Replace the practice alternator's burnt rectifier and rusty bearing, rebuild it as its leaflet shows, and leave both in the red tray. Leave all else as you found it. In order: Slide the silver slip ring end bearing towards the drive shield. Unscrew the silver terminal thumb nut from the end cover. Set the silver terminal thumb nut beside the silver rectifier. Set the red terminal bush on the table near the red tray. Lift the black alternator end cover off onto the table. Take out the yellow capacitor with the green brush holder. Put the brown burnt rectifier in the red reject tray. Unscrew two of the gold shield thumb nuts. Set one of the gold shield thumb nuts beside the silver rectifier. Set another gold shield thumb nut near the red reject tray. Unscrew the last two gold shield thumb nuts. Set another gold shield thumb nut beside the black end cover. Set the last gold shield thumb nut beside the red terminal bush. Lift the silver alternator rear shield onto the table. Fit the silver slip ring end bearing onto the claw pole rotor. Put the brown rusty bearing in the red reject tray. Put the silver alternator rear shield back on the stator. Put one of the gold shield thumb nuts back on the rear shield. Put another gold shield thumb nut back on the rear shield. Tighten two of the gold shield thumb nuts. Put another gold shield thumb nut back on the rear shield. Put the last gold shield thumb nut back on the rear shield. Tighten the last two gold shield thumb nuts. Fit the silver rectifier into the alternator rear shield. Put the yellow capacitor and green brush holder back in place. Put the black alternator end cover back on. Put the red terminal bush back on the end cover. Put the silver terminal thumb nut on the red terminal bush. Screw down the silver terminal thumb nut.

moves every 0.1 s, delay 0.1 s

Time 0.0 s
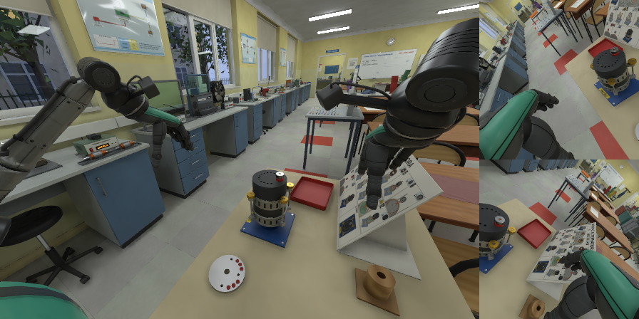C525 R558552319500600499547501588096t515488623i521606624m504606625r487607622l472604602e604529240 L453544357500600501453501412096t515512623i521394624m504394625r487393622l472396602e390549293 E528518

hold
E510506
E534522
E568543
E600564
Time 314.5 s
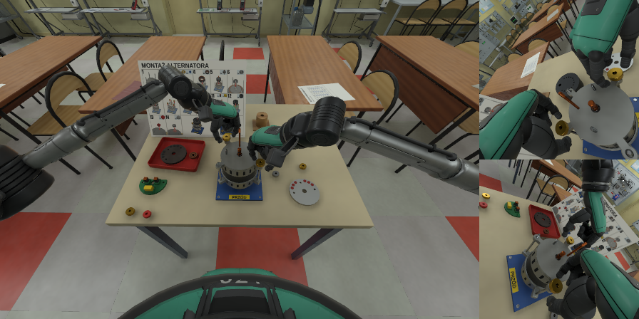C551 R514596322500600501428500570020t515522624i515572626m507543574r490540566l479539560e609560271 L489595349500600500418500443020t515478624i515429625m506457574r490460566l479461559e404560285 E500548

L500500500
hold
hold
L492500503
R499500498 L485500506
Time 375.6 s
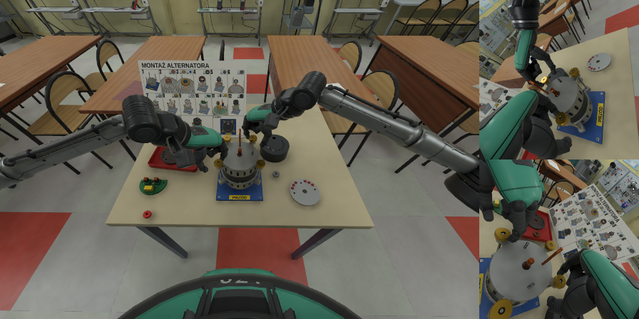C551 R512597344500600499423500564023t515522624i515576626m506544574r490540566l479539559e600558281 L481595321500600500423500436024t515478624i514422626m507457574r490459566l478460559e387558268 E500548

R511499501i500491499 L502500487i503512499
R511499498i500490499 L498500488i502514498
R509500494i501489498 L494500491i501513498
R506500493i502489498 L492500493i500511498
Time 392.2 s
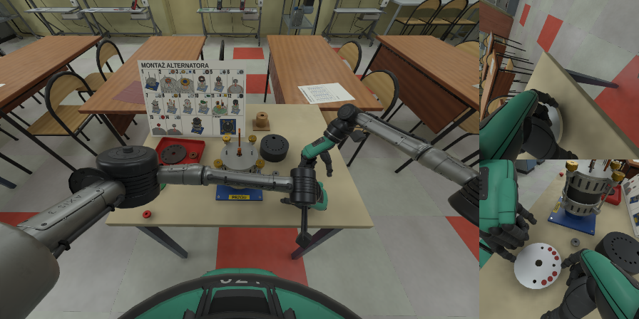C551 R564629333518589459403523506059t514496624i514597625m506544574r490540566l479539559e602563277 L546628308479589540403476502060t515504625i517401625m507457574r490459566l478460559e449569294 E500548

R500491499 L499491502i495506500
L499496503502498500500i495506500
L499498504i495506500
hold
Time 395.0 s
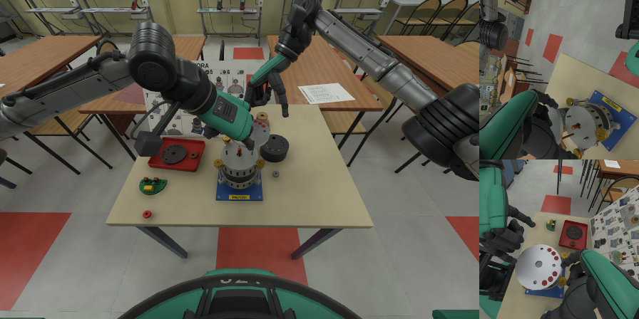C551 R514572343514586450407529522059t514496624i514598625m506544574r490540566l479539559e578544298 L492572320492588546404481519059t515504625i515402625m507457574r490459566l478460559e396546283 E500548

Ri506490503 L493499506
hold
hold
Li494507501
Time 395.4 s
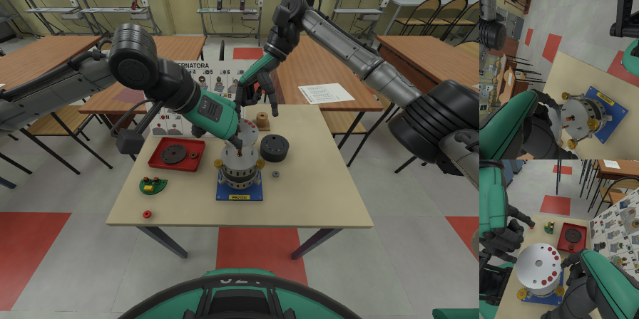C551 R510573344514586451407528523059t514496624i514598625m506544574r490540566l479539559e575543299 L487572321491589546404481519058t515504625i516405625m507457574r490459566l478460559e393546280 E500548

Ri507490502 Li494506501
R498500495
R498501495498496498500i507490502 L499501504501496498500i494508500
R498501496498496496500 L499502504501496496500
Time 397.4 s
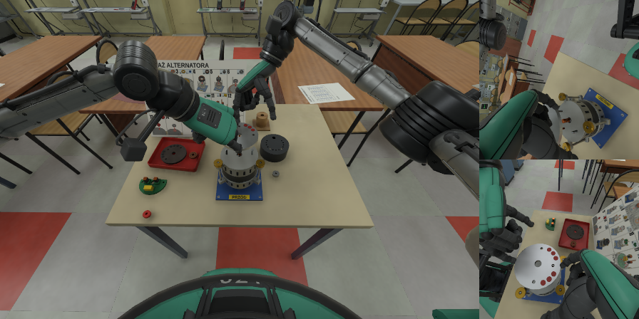C551 R509577344518584449408532521059t514496624i516596625m506544574r490540566l479539559e572544300 L487577321494590544403484519058t515504625i515404625m507457574r490459566l478460559e391547278 E500548

R500500496
hold
Li495508500
Ri504492502
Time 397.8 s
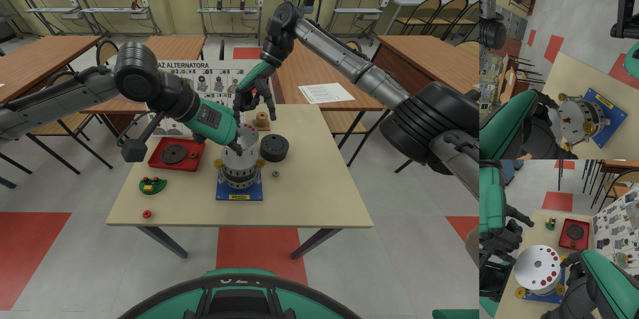C551 R509577344518584449408532521059t514496624i516597626m506544574r490540566l479539559e572544300 L487577321494590544403484519059t515504625i514403626m507457574r490459566l478460559e391547278 E500548

hold
Li496507500
Li496506500
Ri505492501
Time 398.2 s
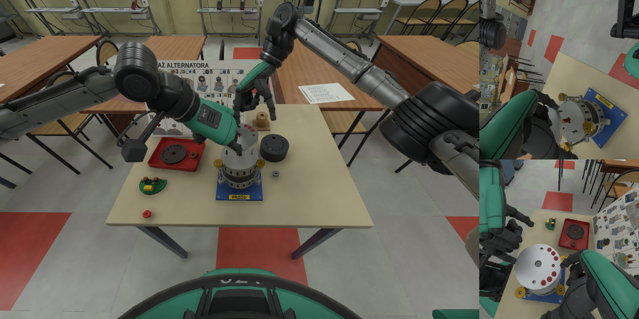C551 R509577344518584449408532521059t514496624i515597626m506544574r490540566l479539559e572544300 L487577321494590544403484519058t515504625i514404625m507457574r490459566l478460559e391547278 E500548

R500500496
R500501496499498501500 L499500504
R501502495 L499501504502498501500
R501502495499499501500i505494501 L499502503
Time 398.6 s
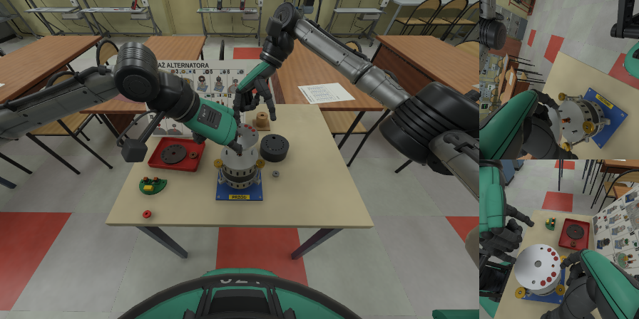C551 R509577344517584449408532521058t514496624i515596625m506544574r490540566l479539559e572544300 L487577321494590544403484518058t515504625i515404625m507457574r490459566l478460559e391547278 E500548

R500502496 Li496506501
R500501496
Ri504494502
hold
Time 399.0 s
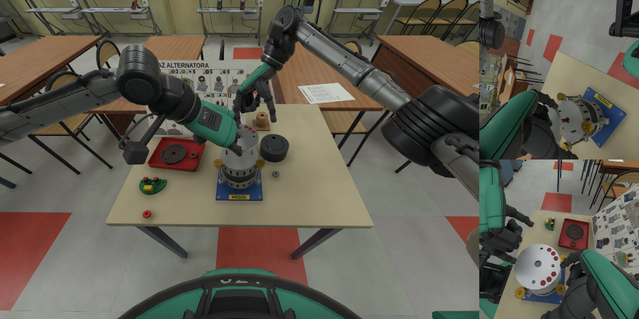C551 R510578344516584449408531522059t514496624i515596625m506544574r490540566l479539559e573545300 L487578321493589544403483519058t515504625i515403626m507457574r490459566l478460559e391547278 E500548

Li496505500
hold
R499503496 L499501504
R499508496500497501500 L499507504
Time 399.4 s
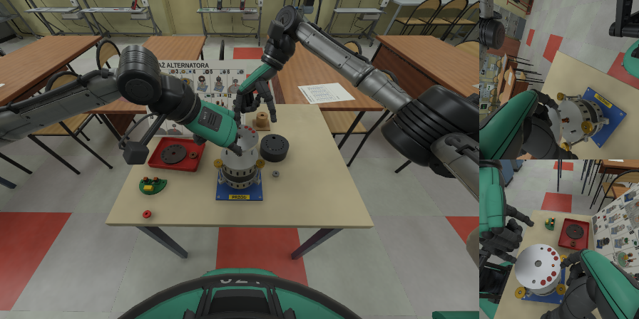C551 R510578344516584448408531522059t514496624i515597626m506544574r490540566l479539559e573545300 L487578321493589544403483519058t515504625i515403626m507457574r490459566l478460559e391547278 E500548

R499512496e502503499 L499511503501498501500
R500513497499497501500 L500512503
R500513497 L500511503501497501500
R500514497499498501500 L500511503i497505500
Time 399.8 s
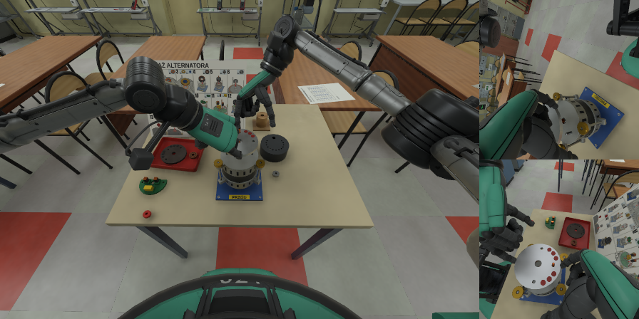C551 R510583344516585449407530521059t514496624i515597626m506544574r490540566l479539559e574547299 L487582321492589544403482519059t515504625i515403625m507457574r490459566l478460559e391549278 E500548

R499510497 L500508503
R499505496499498501500i504494501 L500504503
hold
R500499497
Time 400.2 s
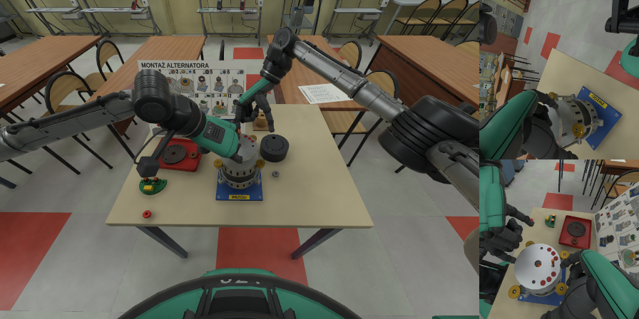C551 R510587344515585449407529521058t514496624i515596626m506544574r490540566l479539559e573549299 L487586321491589544403481518059t515504625i515403625m507457574r490459566l478460559e392550278 E500548

R500499497i504495501
hold
Li496505501
Ri504496501
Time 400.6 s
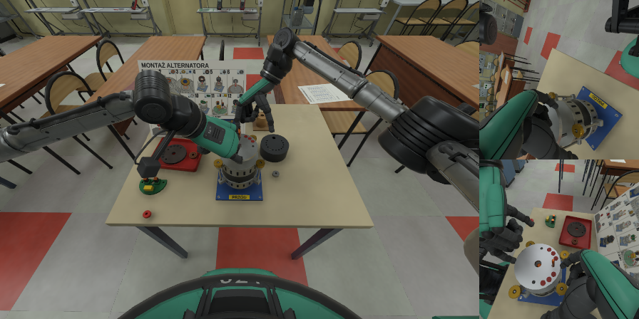C551 R510587344515585449407529521058t514496624i515596625m506544574r490540566l479539559e574549299 L487586321491589544403481518058t515504625i515403625m507457574r490459566l478460559e392550278 E500548

hold
hold
hold
Ri504495502
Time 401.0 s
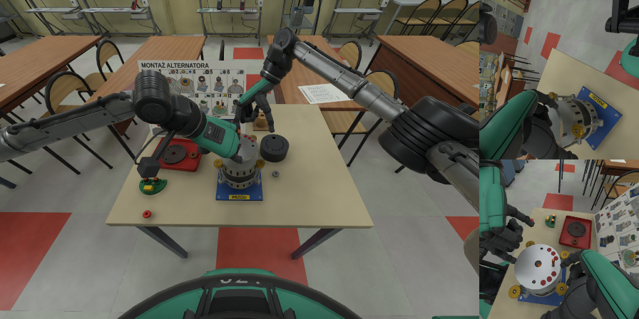C551 R510587344515585449407529521059t514496624i515597625m506544574r490540566l479539559e574549299 L487586321491589544403481518059t515504625i515403626m507457574r490459566l478460559e392550278 E500548

R500499497499498500500
R499501497499498499500 L498501503502498499500
R498503496500498497500 L498504504502498497500i496504500
R498503496500498497500 L498505504501498497500
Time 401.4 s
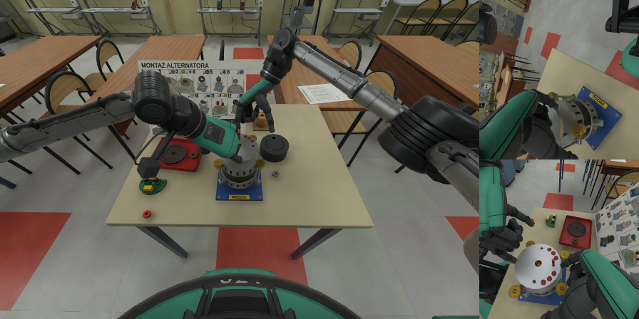C551 R510587344516584449407530520059t514496624i515598626m506544574r490540566l479539559e573549299 L487587321491589545403482518058t515504625i515403626m507457574r490459566l478460559e391550277 E500548

R499503496i504494501 L498504504
R499504496 L499504504
R500504496i504493501 L500503504i495506500
R500502497 L500502504
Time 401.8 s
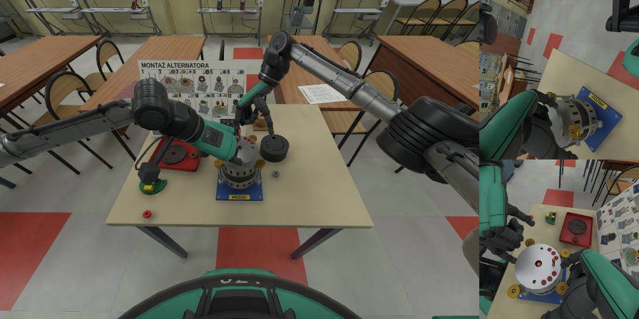C551 R510589344518584449408532521059t514496624i515598625m506544574r490540566l479539559e573549299 L487589321494589544403484518059t515504625i515402625m507457574r490459566l478460559e390551276 E500548

L499500504
R499500496 Li495506500
hold
hold
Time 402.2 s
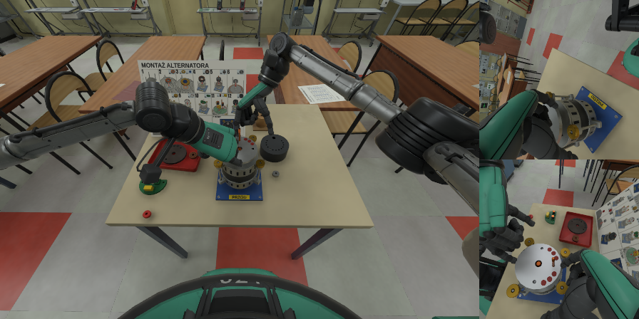C551 R510590344518584450408532521059t514496624i515597625m506544574r490540566l479539559e573549299 L487590321494589544403484518059t515504625i515402625m507457574r490459566l478460559e390552276 E500548

R499500496i504493502 L499499504
R499502496498499500500 L499501504501498499500
R499503496
R499502496 L498501503
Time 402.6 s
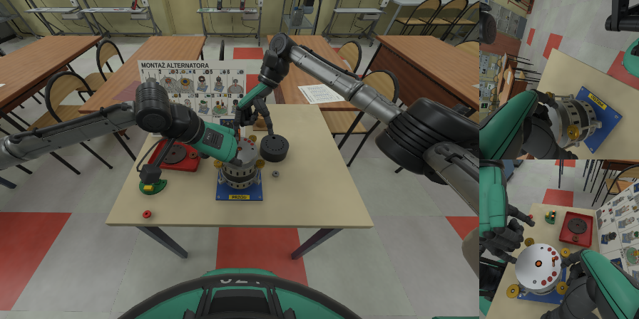C551 R509590344518584449408532521059t514496624i515598625m506544574r490540566l479539559e573550299 L487590321494589544403485518059t515504625i515403625m507457574r490459566l478460559e390552276 E500548

R499501496499498499500 L498501503
Li495507501
R499500496499498500500i505493502
hold
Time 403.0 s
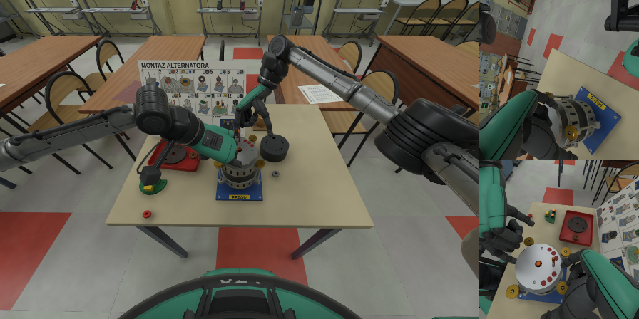C551 R509591344519584449408533521059t514496624i515597625m506544574r490540566l479539559e572550299 L487591321494590544403485518059t515504625i515403625m507457574r490459566l478460559e390552275 E500548

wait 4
Li496506500
Ri505492501
R500501496 L499499504
R500504496499498501500 L499502504i495505500
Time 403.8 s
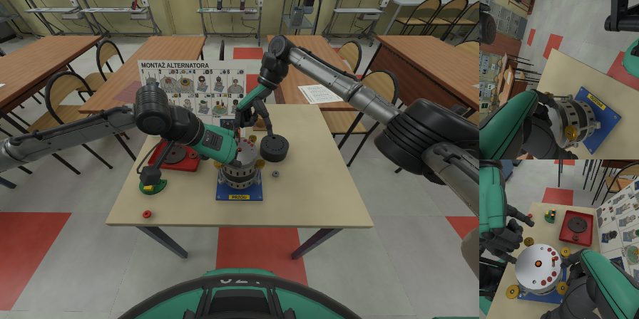C551 R509591344518584449408533521059t514496624i515597626m506544574r490540566l479539559e572550299 L487591321494590544403485518058t515504625i515404625m507457574r490459566l478460559e390552275 E500548

R500506496 L499504504502499501500
R500505496499498501500 L500504504
R500504496i505494502 L500503504
R500504496 L499503504
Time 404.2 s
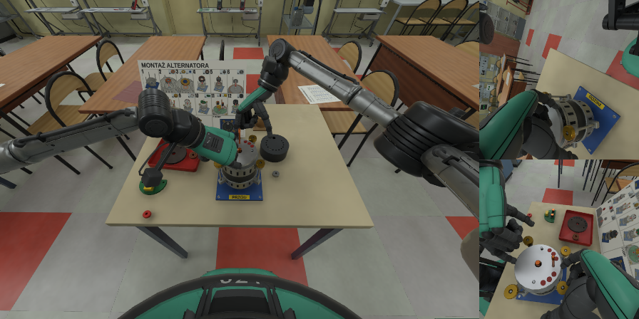C551 R509593344517584449408532521058t514496624i515596625m506544574r490540566l479539559e573551298 L487593321494589545403484519059t515504625i515403625m507457574r490459566l478460559e390553275 E500548

R500504496i506494502 L499502503
hold
hold
R499501499 L499499501i496505500
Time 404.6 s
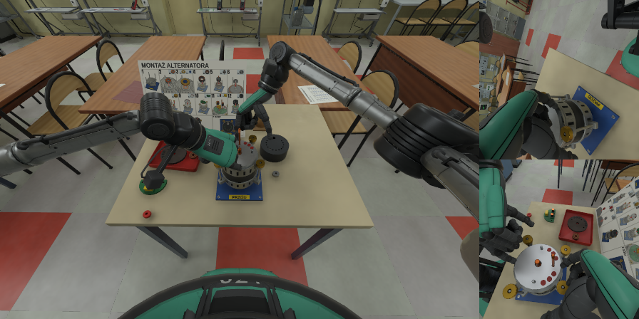C551 R510594344517584449408531522059t514496624i515597626m506544574r490540566l479539559e573551298 L487594321494589545403484519059t515504625i515403625m507457574r490459566l478460559e390553275 E500548

R499501501 L499498498
R500500502i503494501 L499497496
R500497503 L499495496i498504501
R500489501i502496500 L500487497i500503501
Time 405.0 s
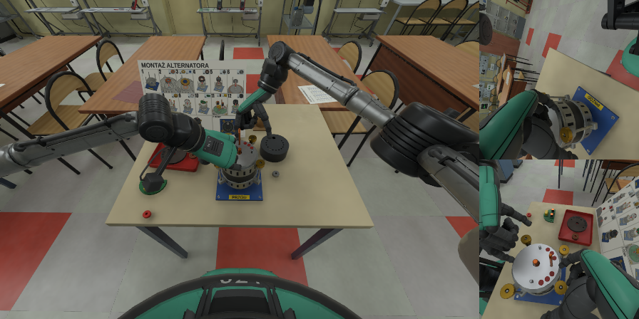C551 R509594345517584449407532521058t514496624i518595626m506544574r490540566l479539559e571551299 L486594320493589545403484518058t515504625i512405625m507457574r490459566l478460559e390553274 E500548

R500479500i502499500 L501477498i502498500
R500471500i497504499 L500467499i503496500
R501465499i495506499 L498463500
R504465498502501500500e509484501 L488467501498499499500i502497500
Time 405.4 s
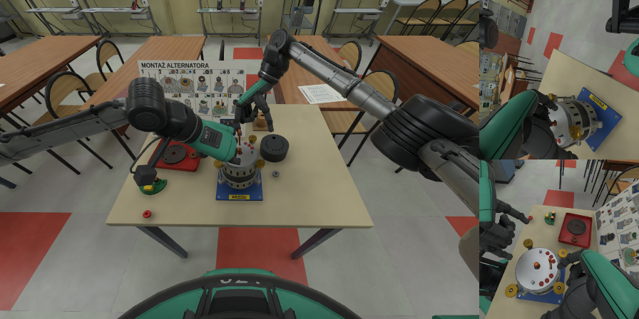C551 R509587346518584449407532520056t515496624i520592626m506544574r490540566l479539559e570548300 L486585319493589546403484517057t515504625i513406626m507457574r490459566l478460559e389550276 E500548

R510470496504502501500e519488497 L475476502495498499500
R522482492508504502500e537498488 L461490503493497499500
R534492487512507502500 L451503504492496499500
R540498484514509503500 L450517504491496498500
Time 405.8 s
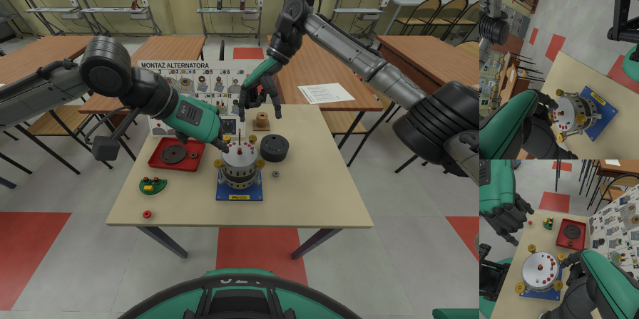C551 R514575344515588454408529525059t515496624i515597626m506544574r490540566l479539559e579544298 L476575320494591540402486515059t515504625i515403626m507457574r490459566l478460559e384545270 E500548

R541499484515509503500 L454526504489496498500
R541499484515509503500 L455530504489495498500
R541499484515509503500 L455532504490495498500
R541500484515508503500 L456533504490496498500
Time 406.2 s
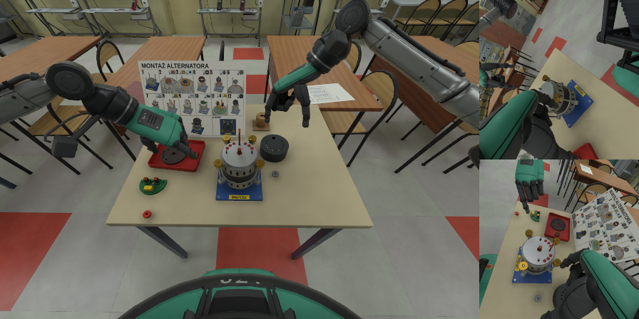C551 R531575339506596474411517543059t515496624i515597626m506544574r490540566l479539559e604547282 L455585321495596526401492510059t515504625i515403626m507457574r490459566l478460559e376543255 E500548

R539500484515508502500 L456533503491496498500
R534500486512507502500 L456533503491496498500
R527499489509505502500 L456533503490496498500
R515500495505503501500 L457535504490496498500
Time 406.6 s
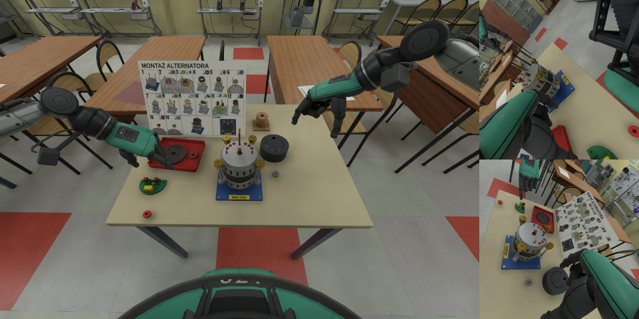C551 R548575333501600495417503556059t515496624i515597626m506544574r490540566l479539559e620544261 L436599322498599512400497505059t515504625i515403626m507457574r490459566l478460559e374543249 E500548

L462536504492497499500e502505505
R500500501 L477536503495498500500
L491532501
L498520499
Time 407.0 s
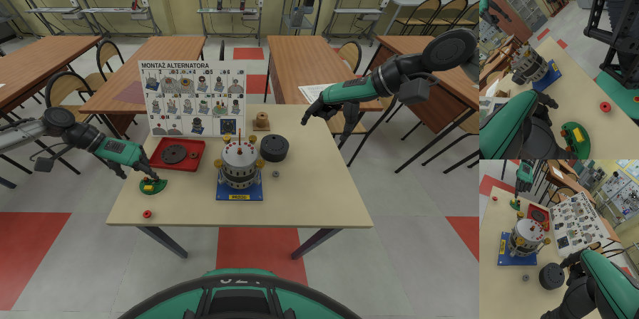C551 R552575331500600500418500558059t515496624i515597626m506544574r490540566l479539559e623542254 L421615323500600500400500501059t515504625i515403626m507457574r490459566l478460559e375546250 E500548

hold
hold
hold
hold
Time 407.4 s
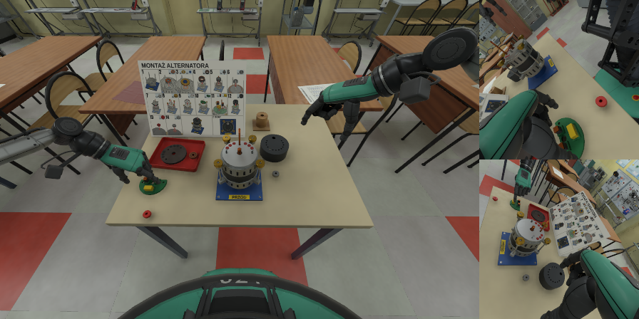C551 R552574331500600500418500558059t515496624i515597626m506544574r490540566l479539559e623542255 L420620323499600500400499501059t515504625i515403626m507457574r490459566l478460559e375547251 E500548

Rt500496500i500506498m500501505r500500501
Rt500485496i502517493m499512524r499501514l500499505
Rt500476489i504527486m498546540r496523541l499507529
Rt499474484i505525485m498577530r494564545l494540545
Rt498481486i504518488m499574509r495588522l491580524
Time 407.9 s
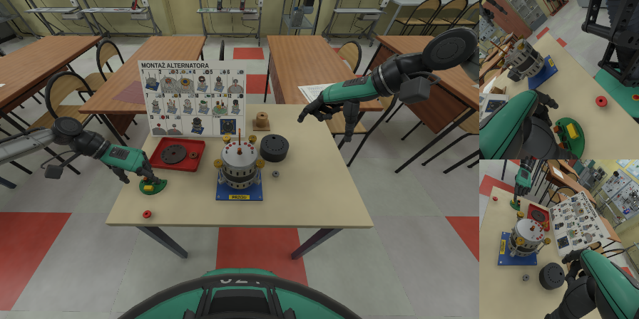C551 R552575331500600500418500558086t515483621i517612619m505556600r490542583l479537568e623542255 L420620323499600500400499501059t515504625i515403626m507457574r490459566l478460559e375547251 E500548

Rt501490491m500546493r499569498l491576499
Ri501503497r503533489l496546481
Rr503509494l500513489
R499501501t500503502i500496504m500497503r502498502l501501498 Lt500498500i500501500
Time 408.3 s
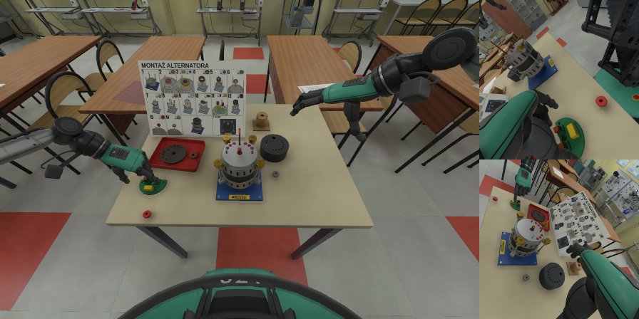C551 R552575331500600500418500558096t515464607i521630607m504629609r486628606l470619590e623542254 L420620323499600500400499501059t515504625i515403626m507457574r490459566l478460559e375547251 E500548

R495509509500502500500t500505504i500495504m500495504r500497504e496502509 Lt500492500i500507500
R489519519500504500500t500504504i500495504m500495504 Lt500489500i500510500
R484528528501506500500t500503502m500499500r500498502 Lt500489500i500510500
R482533533501507500500t500511506i500493504m500497501r500498501 Lt500490500i500509500
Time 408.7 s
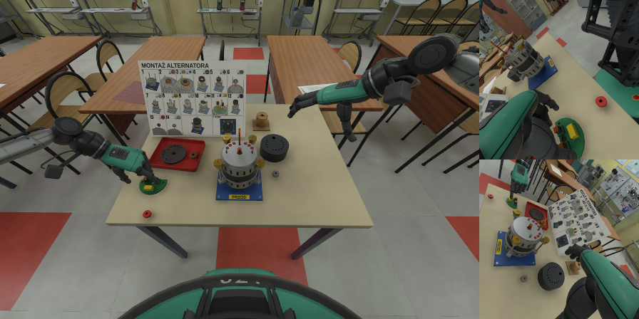C551 R549578336500600500420500560096t515468610i521625611m504626612r487627609l471618591e621544259 L420620323499600500400499501049t515497625i515409626m507457574r490459566l478460559e375547251 E500548

R480535535500508500500t500502502i500501500m500499500 L500500500t500490500i500510500
R480536534500508500500t500511506i500495503m500496502 Lt500491500i500510500
R480536534501508500500t500495498i500502499m500501501 Lt500496499i500503499
R480536534501508500500t500503502i500496502m500499501 Lt501482497i502517497m500500498r500500497l501500498
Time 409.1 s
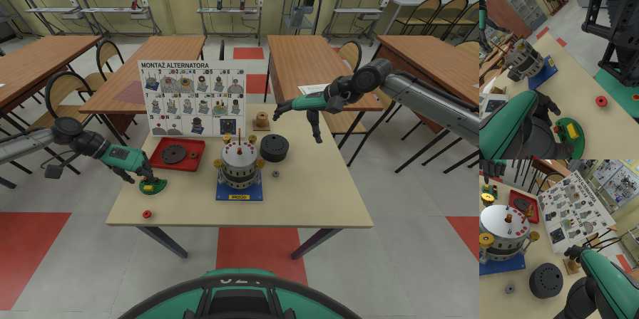C551 R541593350500600499427501569096t515474614i521623613m504623613r487625609l471618592e613552270 L420620323499600500400499501031t515485625i515422626m507457574r490459566l478460559e375547250 E500548

R481537533501507500500t500493497i500503499m500502500 Lt500499500i500502500m499500500r500501500l501501500
R483538529502507500500e475514518 Lt500493499i500510499m500500499r500500499
R490537518t500495497 Lt500507501i499493501m500500501r500500501
R497532507i500501499 L501501500l500500501
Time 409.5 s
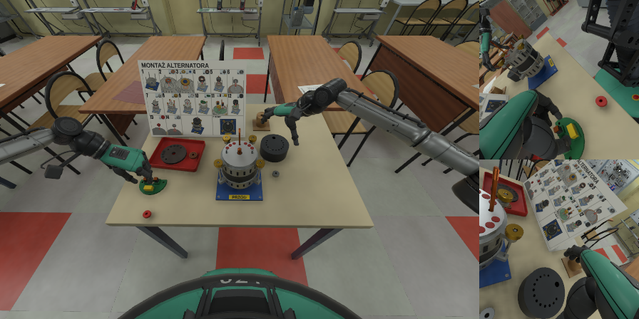C551 R533610364500600499435501576096t515471614i521623613m504624614r487625610l471618592e601559280 L420620323499600500400499501019t515477624i516430625m506457574r490460565l479461559e375547250 E500548

R500520501 L501508500500500499500t500505501
R500507500 L501515500
L500517500
R500500500 L500516500
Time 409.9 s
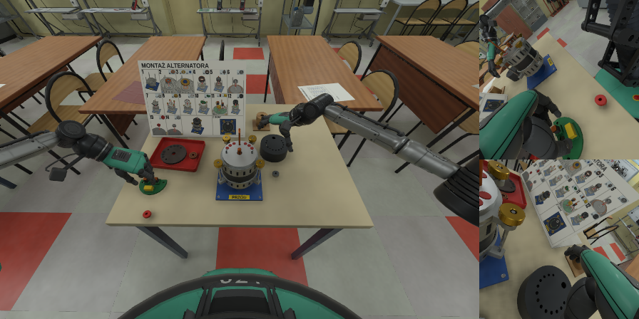C551 R532619366500600500436500577096t515469612i521624612m504625614r487625610l471618591e598563281 L420623323500600500400500501025t515481624i515425625m506457574r490459566l479461560e376549251 E500548

L500514500
L500512500
L500508500
hold
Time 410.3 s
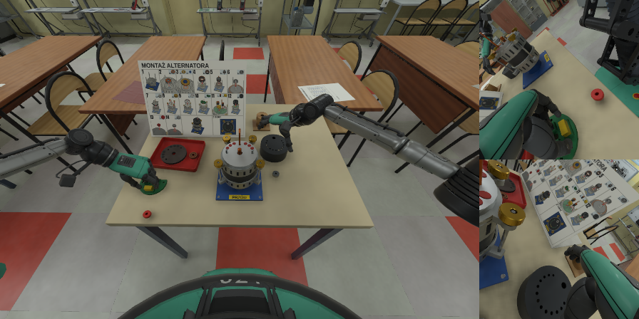C551 R532619366500600501436499577096t515469612i521624612m504625614r487625610l471618591e599563281 L421630323500600500400500501026t515482625i515425625m506457574r490459566l479461560e377551253 E500548

hold
hold
R502508500499500500500 Lt500494500i500505500
R503516500
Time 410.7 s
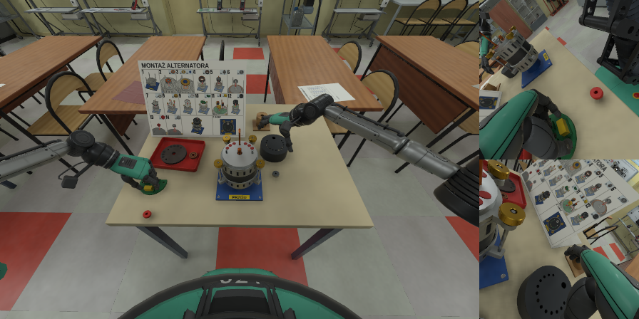C551 R532619366500600501436499577096t515469612i521624612m504625614r487625610l471618591e599563281 L421631323500600500400500501025t515481625i515425625m506457574r490459566l479461560e377552253 E500548

R502518500 Lt500494500i500505500
R500515500 Lt500495500i500505500
R499514499 Lt500495500i500505500
R500513499 Lt500496500i500505500
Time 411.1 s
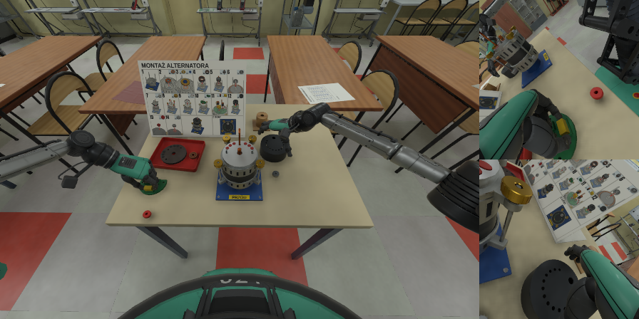C551 R533626366500600500436500577096t515469612i521624612m504625614r487625610l471618591e597565280 L421630323500600500400500501015t516474625i515431626m506457574r490459566l479461560e377552253 E500548

R501508500 Lt500495500i500505500
Lt500497499i500504499
Lt500488496i501512496m500500498r500500498l500499498
Lt501480493i503519493m500500497r500500497l501500497
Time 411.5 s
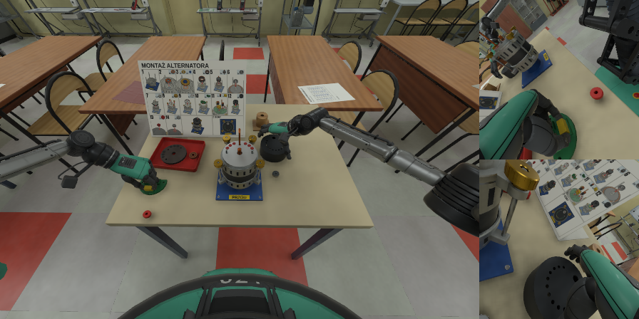C551 R533629366500600500436500577096t515469612i521624612m504625614r487625610l471618591e596567280 L421630323500600500400500501011t516472625i515434626m506457574r490459566l479461560e377552253 E500548

Lt502477492i504521492m500500497l501500497
Lm500500497r500500497l501500497
Li503521493m500500497r500500497
L501499499m500500497l500500498
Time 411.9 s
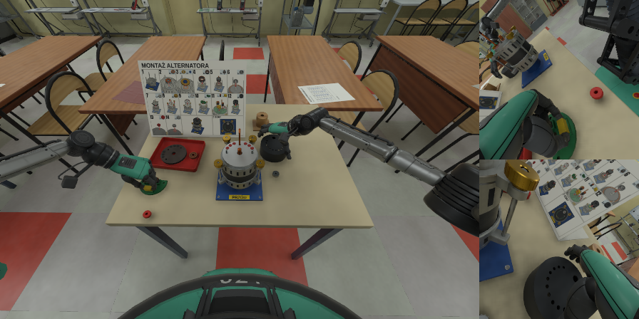C551 R533629366500600500436500577096t515469612i521624612m504625614r487625610l471618591e597567280 L421631323500600500400500501009t515470624i517435625m507457570r490460562l479461556e377552253 E500548

L501496499m500500497r500500497l500500498
L500492500
L499487501m500500497r500499497l500499498
L500483500
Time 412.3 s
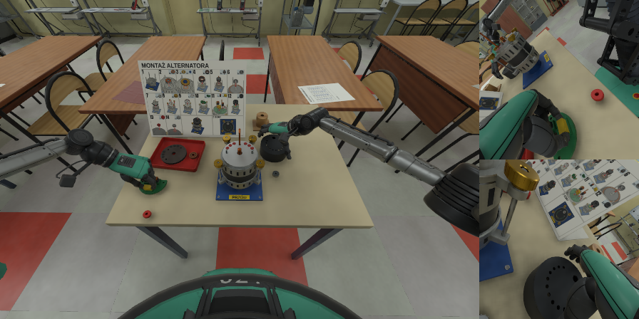C551 R533629366500600500436500577096t515469612i521624612m504625614r487625610l471618591e597567280 L421628323500600500400500501009t515470624i516435625m507457567r491460559l479461553e377551252 E500548

L500480500m500500497l500499498
L500481500t503479493m500499498r499499498
L500488500
hold
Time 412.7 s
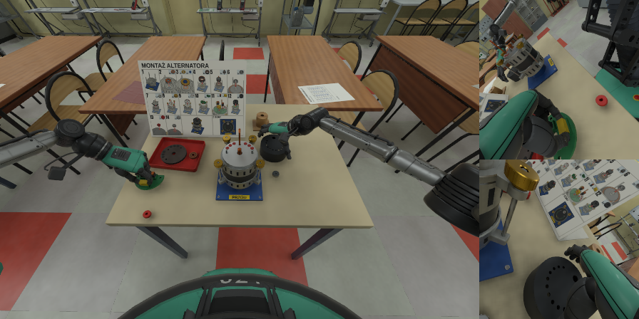C551 R533629366500600500436500577096t515469612i521624612m504625614r487625610l471618591e596567280 L421621323500600500400500501010t515470624i516435625m507456564r490458557l479459551e376548251 E500548

Lm500499499r500498499l500499500
hold
Rt500503501i500497502m500497502r500498502l500496503
Rt500505503i500495504m500494504r500496504l501494505
Rr500495504l500494505
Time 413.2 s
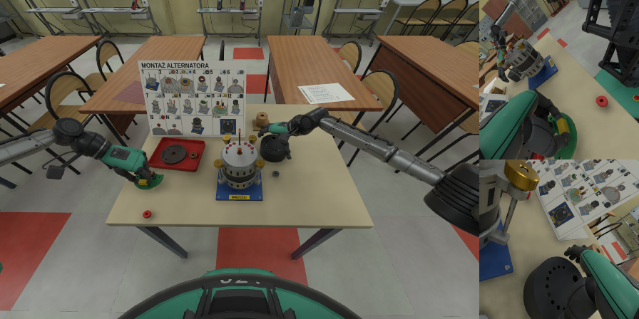C551 R533629366500600500436500577096t515470613i521622613m504623615r487624610l472615594e597567280 L421620323500600500400500501010t516470624i516435625m507455563r490457556l478458551e375548251 E500548

Ri500495504m500495504r500495504l500495504
Ri500495504m500495504r500494504l499493505
Rt500502501i500494504m500495503r500494504l500493505
Rt500503502i500493504m500494503r500494504
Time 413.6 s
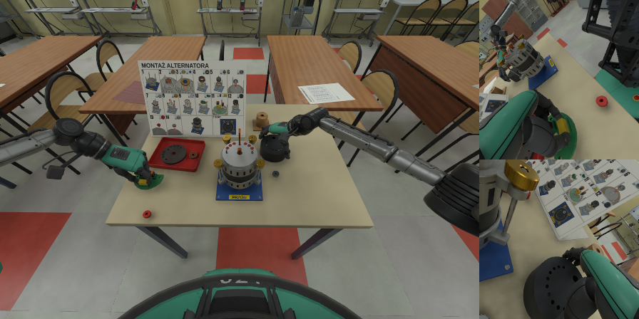C551 R533629366500600500436500577096t515475616i521616618m504616620r487617616l472605602e597567280 L421620323500600500400500501010t516470624i516435625m507455563r490457556l478458551e375548251 E500548

Rt500504503i500493504m500495503r500494503
Rt500505503i500494504m500495503r500494503
Rt500505503i500500499m500496503r500494503l500501500
Rt500502501m500495502l500504498
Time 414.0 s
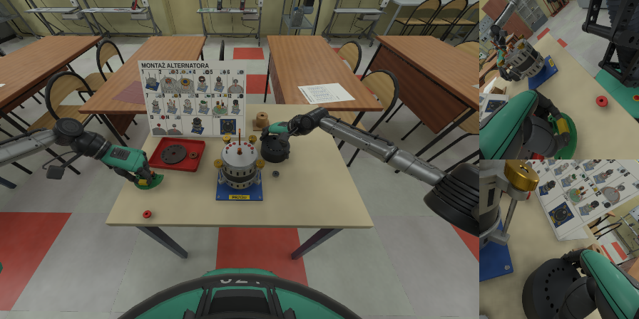C551 R533629366500600500436500577096t515479619i521611622m504610623r488610620l472601604e597567280 L421620323500600500400500501010t516470624i516435625m507455563r490457556l478458551e375548251 E500548

Ri500500499m500495501r500496501
Rm500495500r500495500
Rm500496500r500495500
Rt500503501i500498500m500499500r500495500
Rt500511504i500490504m500497501l500499500
